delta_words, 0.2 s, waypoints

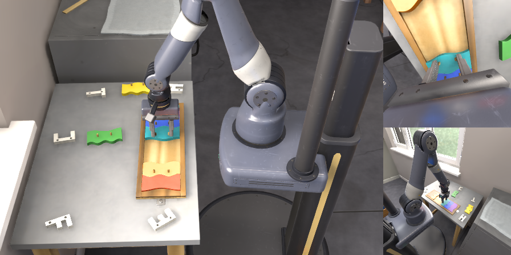R -97 1039 1032, 1 100 -1, -100 1 -3, 46. Base. Camera 1921, 0 70 71, 100 0 0

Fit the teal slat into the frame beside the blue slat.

R down 1 near 1 ccw 1 open 13 B500500500
